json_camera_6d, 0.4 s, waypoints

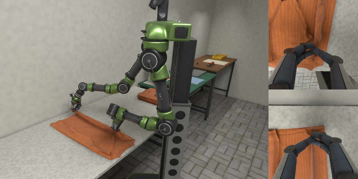R -513 174 1706, -24 75 62, 59 -39 71, 0, tips 0 -5 142, 12 5 144, -12 6 144. L -125 281 1399, -16 80 58, 57 -41 71, 0, tips 0 6 142, 12 -7 144, -12 -7 144. Base. Camera 1670, 3 -93 -36
{"right": {"position": [-0.513, 0.174, 1.706], "rotation": [-0.769, -0.535, 0.349, 0.591, -0.390, 0.706], "gripper": 0.000, "thumb": [0.000, -0.005, 0.142], "index": [0.012, 0.005, 0.144], "middle": [-0.012, 0.006, 0.144]}, "left": {"position": [-0.125, 0.281, 1.399], "rotation": [-0.804, -0.449, 0.390, 0.572, -0.405, 0.713], "gripper": 0.000, "thumb": [0.000, 0.006, 0.142], "index": [0.012, -0.007, 0.144], "middle": [-0.012, -0.007, 0.144]}, "base": [0.000, 0.000, 0.000]}

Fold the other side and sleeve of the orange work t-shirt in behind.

{"right": {"position": [-0.525, 0.189, 1.696], "rotation": [-0.765, -0.554, 0.328, 0.594, -0.410, 0.692], "gripper": 0.000, "thumb": [0.000, 0.003, 0.138], "index": [0.012, -0.002, 0.141], "middle": [-0.012, -0.001, 0.142]}, "left": {"position": [-0.143, 0.306, 1.383], "rotation": [-0.782, -0.481, 0.396, 0.601, -0.416, 0.682], "gripper": 0.000, "thumb": [0.000, -0.018, 0.126], "index": [0.012, 0.012, 0.134], "middle": [-0.012, 0.013, 0.134]}, "base": [0.000, 0.000, 0.000]}
